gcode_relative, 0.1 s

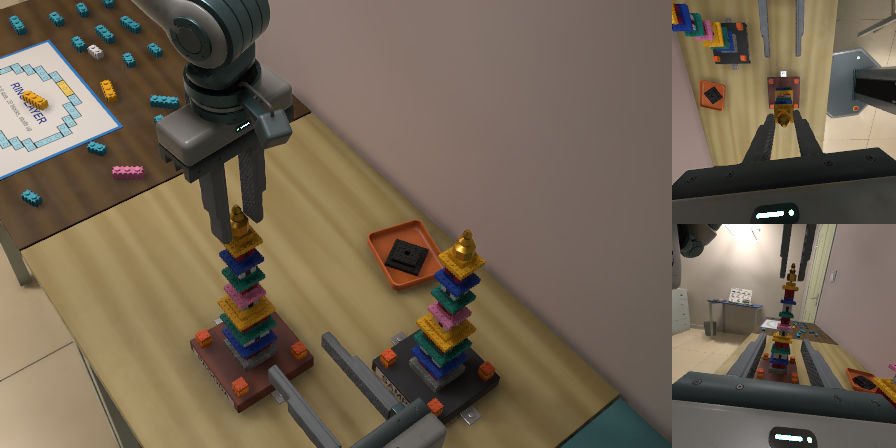R 481 -230 905, 12 99 0, 99 -12 0, 62. L 497 -106 1035, 0 1 -100, -100 0 0, 33. Camera 170 -571 1674, 47 46 -75, 71 -70 2

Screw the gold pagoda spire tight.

T2 G91 G1 X0.2 Y-0.4 Z-0.1 A-0.5 B0.1 C-5.3 S12.9
